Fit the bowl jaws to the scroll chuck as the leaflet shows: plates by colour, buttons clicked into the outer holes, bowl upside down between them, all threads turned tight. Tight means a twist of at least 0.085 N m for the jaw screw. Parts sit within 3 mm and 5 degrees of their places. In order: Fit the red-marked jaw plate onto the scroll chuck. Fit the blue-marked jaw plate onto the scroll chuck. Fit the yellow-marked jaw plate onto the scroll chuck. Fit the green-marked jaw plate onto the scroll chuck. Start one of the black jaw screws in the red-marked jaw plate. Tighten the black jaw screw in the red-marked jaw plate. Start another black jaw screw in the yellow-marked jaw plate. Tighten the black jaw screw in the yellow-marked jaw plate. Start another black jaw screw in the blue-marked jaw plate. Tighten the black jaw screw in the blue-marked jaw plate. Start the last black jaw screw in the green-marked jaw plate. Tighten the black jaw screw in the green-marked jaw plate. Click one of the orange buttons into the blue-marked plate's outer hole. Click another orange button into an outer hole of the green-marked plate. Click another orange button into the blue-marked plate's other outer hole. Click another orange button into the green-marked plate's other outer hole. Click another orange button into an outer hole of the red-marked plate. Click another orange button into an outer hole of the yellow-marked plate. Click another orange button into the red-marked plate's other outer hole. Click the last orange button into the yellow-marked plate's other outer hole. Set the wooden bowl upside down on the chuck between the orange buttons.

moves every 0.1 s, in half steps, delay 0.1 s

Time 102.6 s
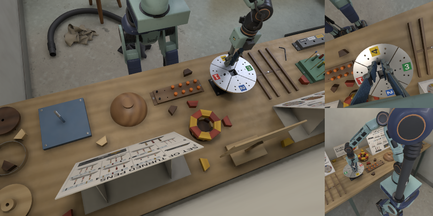C562 R595679407500600500593501538017e525557420

R500500500500476500483
hold
R500500500
hold
hold
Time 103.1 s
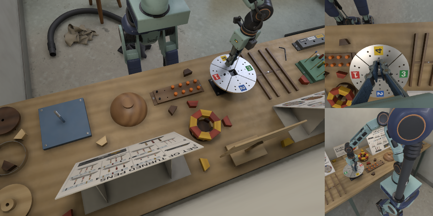C562 R594679407500600500583501555008e523559417

hold
hold
hold
R500500500500548500500
R500502500500596500500
R500502500500614500500
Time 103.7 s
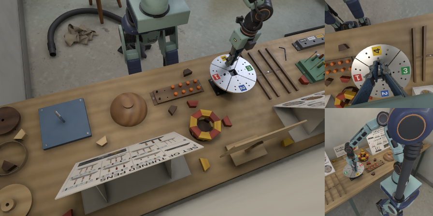C562 R594679407500600500594500533008e524558419

R500502500500616500500
R500502500498618501500
R500502500498616501500
R500502500498616501500
R500502500500618500500
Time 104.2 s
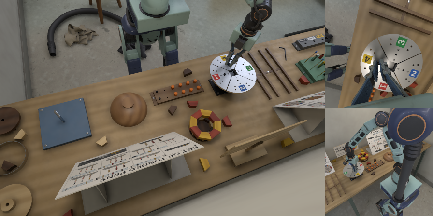C562 R595679407500600500573500432008e529553428

R500502500500616500500
R500502500500618500500
R500502500499614503500
R498502501499616503500
R498502501500618500500
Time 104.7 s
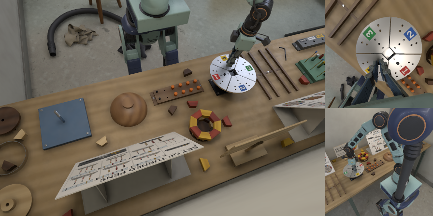C562 R595679407500600500473500404008e535551435

R498502501500614500500
R498502501498616501500
R499502503498618501500
R499502503500618500500
R499502503500616500500
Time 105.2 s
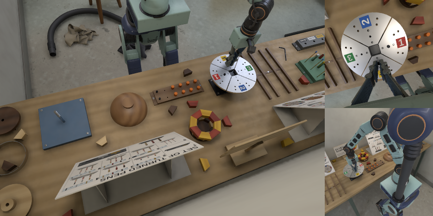C562 R595679407500600500402500480008e539550442

R499502503500614500500
R501502502500614500500e514502516
R501502502501616502500
R501502502500616500500
R501502502498616501500
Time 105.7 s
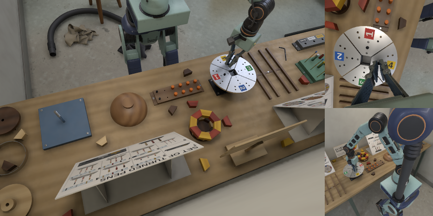C562 R594679407500600500437500577008e543550447

R501502502498608501500
R501502502500566500500
R501502502500524500510
R500502500500504500509
R500502500
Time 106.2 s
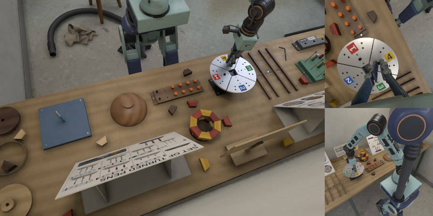C562 R595679408500600500495500600014e546551452

hold
hold
hold
hold
R500500500500450500500
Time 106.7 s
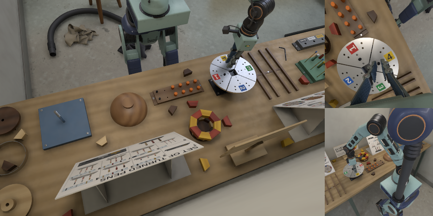C562 R594679407500600500494500600017e547551452

R500500500500402500500
R499500498500384500500
R500500500503386501500
R500500500503384501500
R500500500502382499500
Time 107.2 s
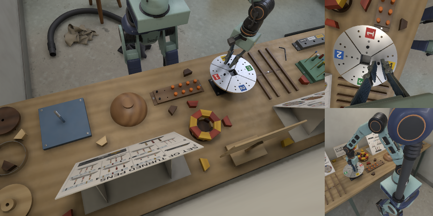C562 R595679407500600500419500558017e543550447

R500500500502382499500
R500500500500386500500
R500500500500384500500
R500500500502384499500
R500500500502384499500
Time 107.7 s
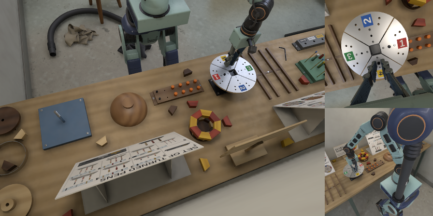C562 R594679407500600500411500454017e539550442

R500500500500386500500
R500500500500384500500
R500500500501384502500
R500500500501384502500
R502500499502384499500
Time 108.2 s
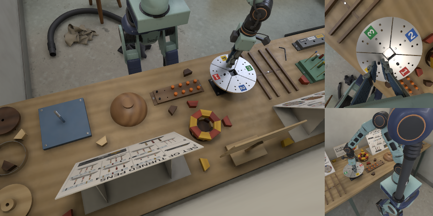C562 R594679407499600500499500400017e534551435

R500500500502382499500
R499500498500384500500e476510467
R500500500500384500500
R500500500502386499500
R500500500502386499500
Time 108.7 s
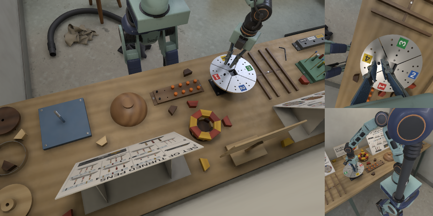C562 R595679407500600500588500453017e529554427

R500502500500384500500
R500500500500384500500
R500500500500390500500
R500500500500430500500
R500502500500474500483
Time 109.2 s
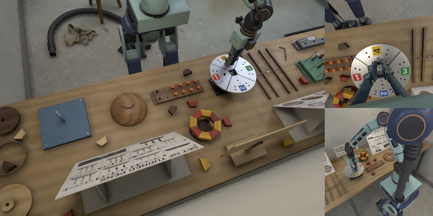C562 R594679407500600500586500551017e523558418

hold
R500500500
hold
hold
hold
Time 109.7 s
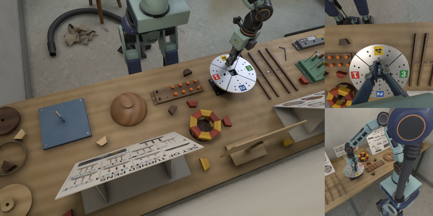C562 R594679407500600500583500555008e523559417

hold
hold
R500500500500548500500
R500500500500598500500
R500500500500618500500
R500502500500618500500
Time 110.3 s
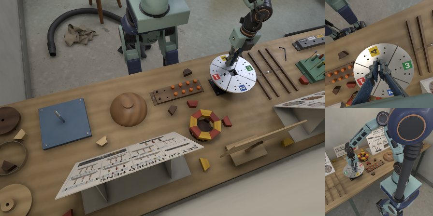C562 R594679407500600500597500523008e525557420

R500502500498616501500
R500502500498614501500
R500502500500616500500
R500502500500618500500
R500502500501618502500
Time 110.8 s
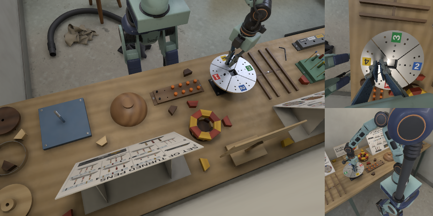C562 R594679407500600500557500418007e530553429

R500502500501618502500
R500502500498616501500
R500502500498616501500
R500502500498616501500
R500502500500616500500
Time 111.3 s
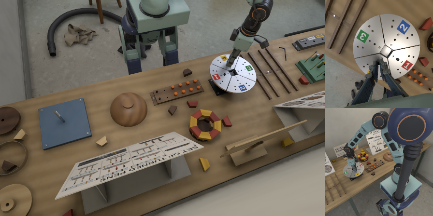C562 R595679407500600500463500407007e536551436

R500502500500616500500
R500502500500616500500
R500502500498616501500
R500502500498618501500
R500502500498616501500
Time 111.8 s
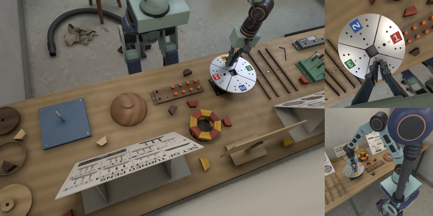C562 R595679407500600500400500501007e540550443

R500502500500616500500
R500502500500616500500
R500502500498616501500
R500502500498618501500
R500502500498608501500
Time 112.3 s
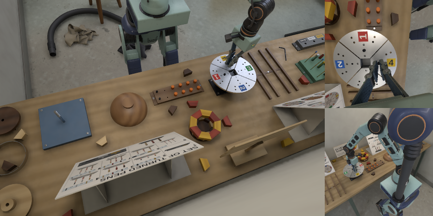C562 R595679407500600500455500589008e545551449

R500502500500568500500
R500502500500524500510
R500502500500502500509
hold
hold
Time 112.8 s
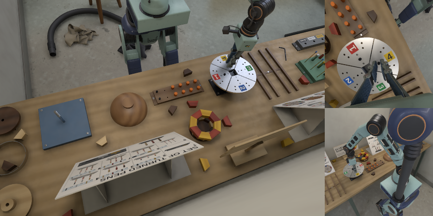C562 R595679407500600500494500600017e547551452

hold
hold
R500500500500452500500
R500500500500404500500
R499500498500386500500
R500500500500382500500
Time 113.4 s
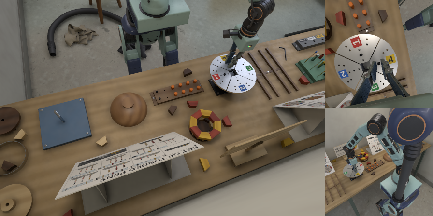C562 R595679407500600500470500596017e546551450

R500500500500384500500
R500500500502384499500
R500500500503384501500
R500500500500382500500
R500500500500384500500
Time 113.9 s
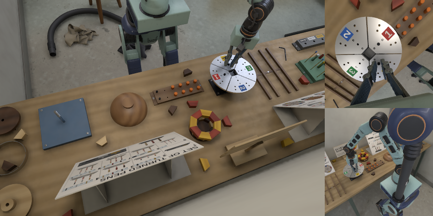C562 R594679407500600500402500518017e541550444

R500500500500384500500e480502470
R500500500503384501500
R500500500503386501500
R500500500502384499500
R500500500500382500500
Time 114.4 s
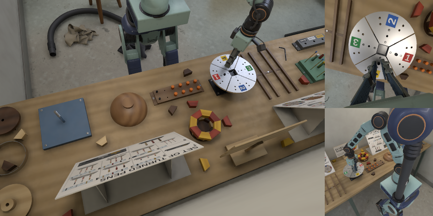C562 R594679407499600500447500415017e536551437

R500500500500384500500
R500500500502384499500
R500500500502384499500
R500500500500384500500
R501500502500384500500
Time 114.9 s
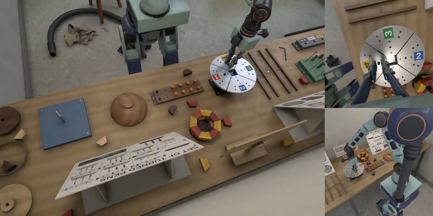C562 R594679407500600500552500414017e531553430

R500500500500382500500
R499500498500382500500
R498500501502384499500
R500500500502384499500
R500500500500390500500
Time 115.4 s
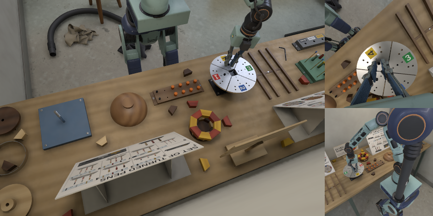C562 R594679407500600500600500506017e526556421

R502500499500432500500
R500500500500478500483
hold
hold
hold
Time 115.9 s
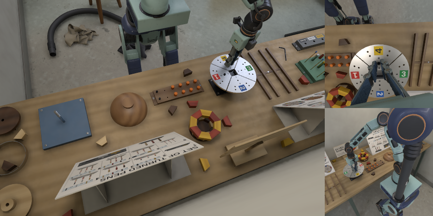C562 R594679407500600500583500555010e523559417

R500500500500500500500
hold
hold
hold
R500500500500548500500
R500502500500598500500
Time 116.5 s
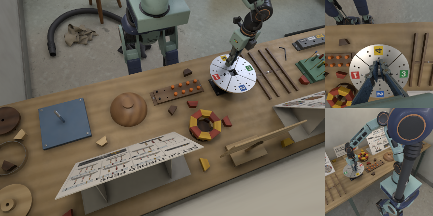C562 R594679407500600500583500555008e523559417

R500502500500614500500
R500502500498616501500
R500502500499618503500
R500502500500614500500
R500502500500614500500
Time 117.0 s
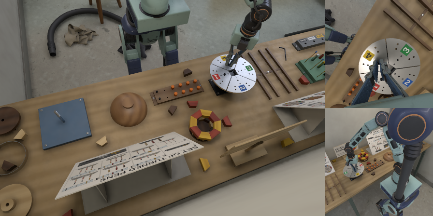C562 R594679407500600500591500459008e528554426

R500502500498618501500
R500502500499616503500
R500502500500616500500
R500502500500614500500
R500502500498616501500
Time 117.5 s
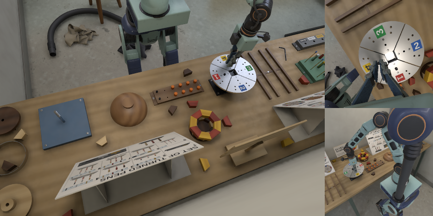C562 R594679407500600500506500400008e534552434

R500502500498616501500
R500502500500616500500
R500502500500616500500
R500502500498616501500
R500502500498616501500
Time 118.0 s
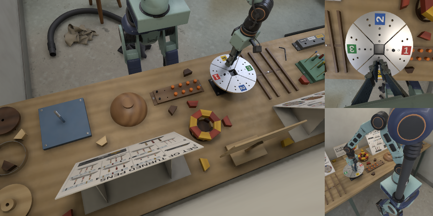C562 R595679407500600500414500449008e538550440

R500502500500616500500
R500502500500616500500
R500502500498616501500
R500502500498616501500
R500502500498616501500
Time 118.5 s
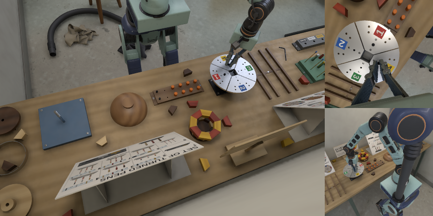C562 R595679407500600500415500552008e543550447

R500502500500618500500
R500502500500608500500e511504515
R500502500498566501500
R500502500498524501510
R500502500500504500509
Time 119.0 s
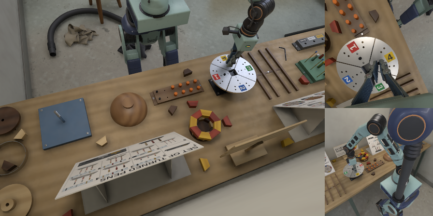C562 R595679407500600500493500600008e547551452

hold
hold
hold
hold
hold
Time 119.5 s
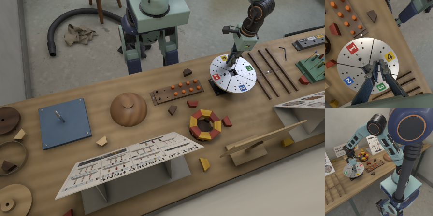C562 R595679407500600500495500600012e547551452

R500500500
hold
hold
R500500500500450500500
R500500500500402500500
R499500498500386500500
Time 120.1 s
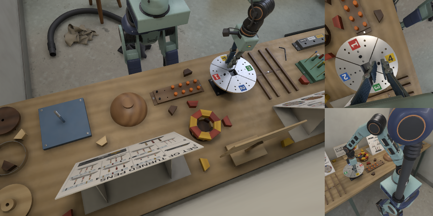C562 R595679407500600500470500595017e546551451

R500500500500386500500
R500500500502382499500
R500500500503382501500
R500500500501384502500
R501500502500384500500
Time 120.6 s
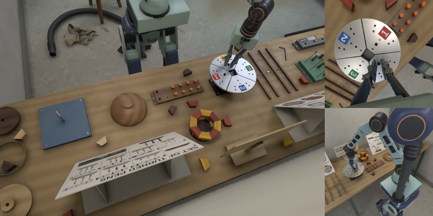C562 R594679407500600500402500518017e542550445

R500500500502384499500
R500500500502382499500
R500502500502382499500
R500502500500384500500
R500500500500384500500
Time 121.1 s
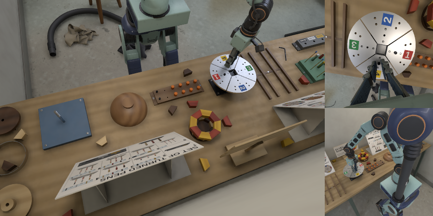C562 R595679407500600500439500421017e537551439

R498500501501384502500
R500500500501382502500
R500500500502384499500
R500500500502382499500
R500500500500384500500
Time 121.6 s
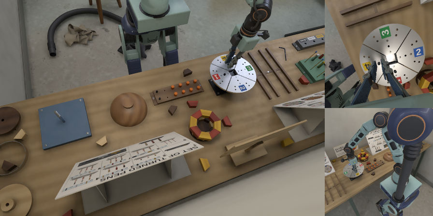C562 R594679407500600500542500409017e532552432

R500500500500384500500
R500502500502384499500
R500500500502384499500
R500500500500382500500e476518461
R500500500500384500500
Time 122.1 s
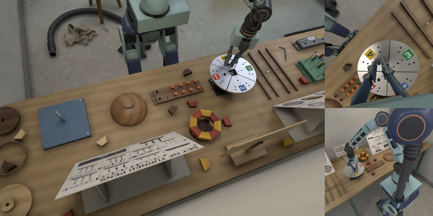C562 R594679407500600500600500496017e527555424

R500500500500394500500
R502500499500434500500
R500500500500476500483
hold
hold
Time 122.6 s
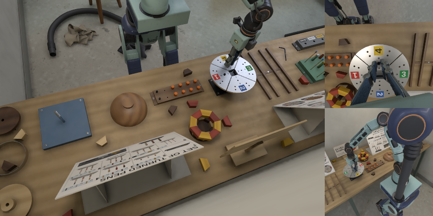C562 R594679407500600500583500555013e523559417

hold
hold
hold
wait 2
R500500500500548500500
R500500500500596500500
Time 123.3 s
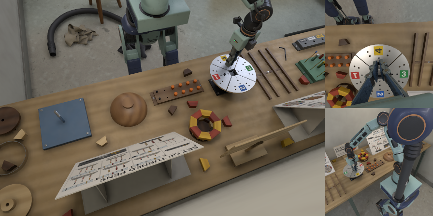C562 R594679407500600500584500555008e523559417

R500500500500616500500
R500500500500614500500
R500500500498616501500
R500500500499616503500
R500500500499614503500
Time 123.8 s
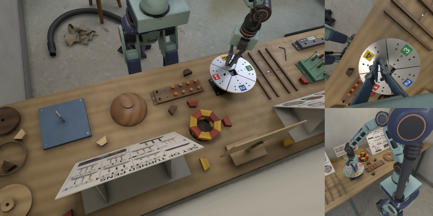C562 R594679407500600500595500469008e528554425

R500500500500616500500
R500500500498616501500
R500500500498616501500
R500500500498616501500
R500502500500618500500
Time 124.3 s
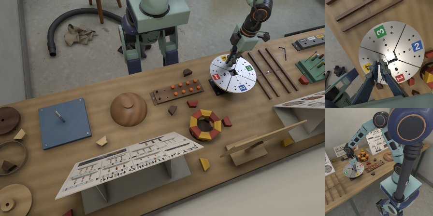C562 R595679407500600500518500402008e534552433

R500502500500618500500
R500502500498616501500
R500502500498614501500
R500502500498616501500
R498502501498616501500
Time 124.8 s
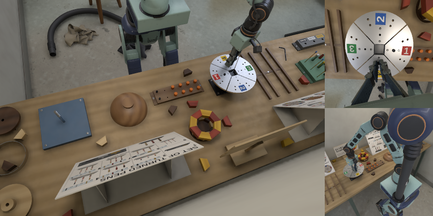C562 R595679407500600500421500439008e539551440

R498502501498616501500
R498502501498614501500
R498502501500614500500
R498502501500602500500
R498502501498588501500
